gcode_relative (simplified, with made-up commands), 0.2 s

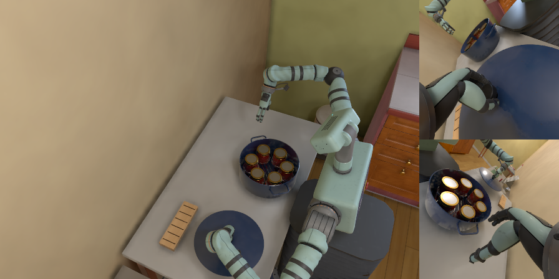R 466 -281 1061, 0 0 -100, 8 100 0, 77, tips 12 -5 104, 18 84 105, 3 84 105. L 373 344 946, 1 0 -100, -14 99 0, 18, tips 12 -24 103, 18 -56 104, 3 -54 104. Base. Camera 105 937 2345, 32 -57 -76, -90 -44 -4

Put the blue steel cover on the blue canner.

T1 G91 G1 X0.0 Y0.0 Z0.0 A0.0 B0.0 C0.0 S77.4
T2 G91 G1 X0.3 Y-31.5 Z28.1 A0.2 B0.2 C3.4 S3.2
